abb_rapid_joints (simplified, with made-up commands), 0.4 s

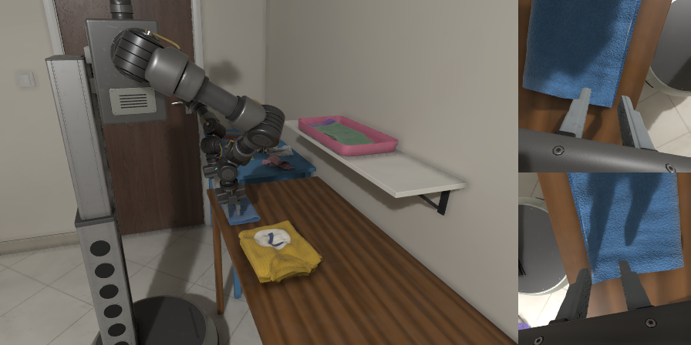R joints 61 8 -124 93 -40 -36 80, 361 -46 45, 13 16 -98, 99 -6 12, 34. L joints 51 34 -105 99 -41 -36 45, 373 175 46, 11 -18 -98, -99 6 -12, 34. Torso joints 922. Base. Camera 19 -1168 699, 35 86 -38, 93 -37 1
T_ROB_R: MoveAbsJ [61.4,8.3,-124.1,93.4,-40.3,-36.1,79.7], v10, fine, tool0;
T_ROB_R: g_MoveTo 34.2;
T_ROB_L: MoveAbsJ [50.7,33.5,-104.5,99.0,-41.3,-36.2,45.4], v10, fine, tool0;
T_ROB_L: g_MoveTo 33.8;
Set_torso [922.1];
Set_base [0.0,0.0,0.0];

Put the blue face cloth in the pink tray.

T_ROB_R: MoveAbsJ [60.2,7.9,-126.0,91.1,-36.7,-35.4,77.1], v40, fine, tool0;
T_ROB_L: MoveAbsJ [49.3,32.6,-104.9,95.9,-38.7,-35.4,42.9], v40, fine, tool0;
